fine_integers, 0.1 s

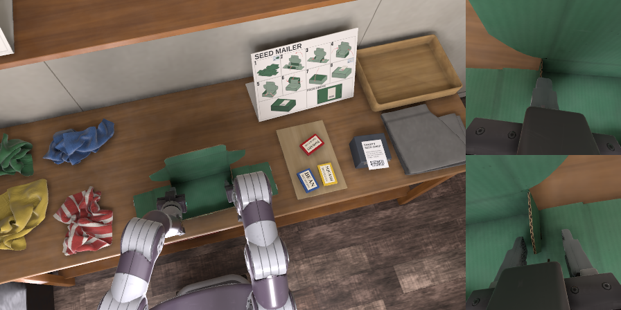R 507 -199 32, 61 2 -79, 3 -100 0, 54. L 510 32 81, 69 -5 -72, -8 -100 -1, 0. Base. Camera 95 -93 1390, 36 -9 -93, -24 -97 0
50708,-19893,3219,-29631,-358,-10093,5397,50964,3197,8105,28903,-1174,11660,0,0,0,0

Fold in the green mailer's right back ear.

51977,-19809,2392,-29589,-360,-10205,5397,51038,3226,7874,28941,-1169,11605,0,10,-6,1
